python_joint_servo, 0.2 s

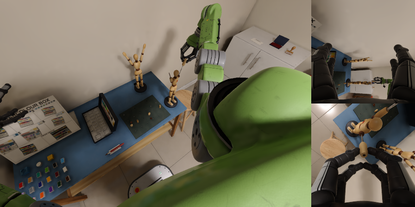R joints 45 65 12 29 137 151 21, 552 -558 1127, 10 33 -94, 51 79 33, 12, tips 18 -12 146, 18 15 147, -18 6 143, -18 -6 143. L joints 34 -23 94 41 99 -91 125, 615 277 1247, 80 -57 -19, -3 -35 94, 126, tips 19 74 147, 18 -74 146, -18 -74 147, -18 74 147. Torso joints 809. Base. Head -33 57. Camera 93 -40 1642, 45 -29 -84, -54 -84 0
right.servo_j([0.782, 1.130, 0.205, 0.502, 2.388, 2.634, 0.366])
right.gripper.move(0.012)
right.move_thumb(0.018, -0.012, 0.146)
right.move_index(0.018, 0.015, 0.147)
right.move_middle(-0.018, 0.006, 0.143)
right.move_ring(-0.018, -0.006, 0.143)
left.servo_j([0.595, -0.406, 1.637, 0.716, 1.722, -1.580, 2.181])
left.gripper.move(0.126)
left.move_thumb(0.019, 0.074, 0.147)
left.move_index(0.018, -0.074, 0.146)
left.move_middle(-0.018, -0.074, 0.147)
left.move_ring(-0.018, 0.074, 0.147)
torso.move(0.809)
base.move(0.000, 0.000, 0.000)
head.move(-0.573, 0.998)

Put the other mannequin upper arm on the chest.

right.servo_j([0.772, 1.016, 0.239, 0.581, 2.396, 2.629, 0.381])
right.gripper.move(0.000)
right.move_thumb(0.018, -0.001, 0.141)
right.move_index(0.018, -0.003, 0.139)
right.move_middle(-0.018, -0.002, 0.140)
right.move_ring(-0.018, 0.002, 0.140)
left.move_thumb(0.019, 0.075, 0.147)
head.move(-0.571, 0.998)
